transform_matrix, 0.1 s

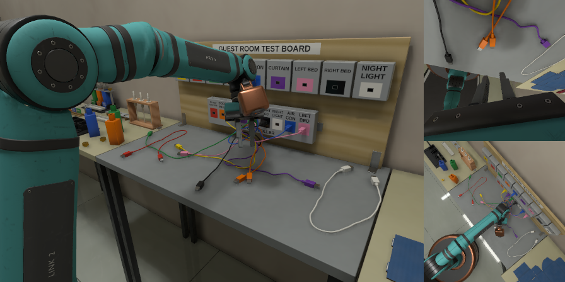R 654 159 133, -24 -44 -86, 87 -49 1, 24. Camera 208 -393 446, 47 79 -39, 85 -53 -5
matrix: 0.427 0.871 -0.244 0.654 0.750 -0.492 -0.442 0.159 -0.505 0.005 -0.863 0.133; gripper: 0.024

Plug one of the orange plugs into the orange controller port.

matrix: 0.437 0.862 -0.256 0.670 0.746 -0.506 -0.432 0.168 -0.502 -0.002 -0.865 0.085
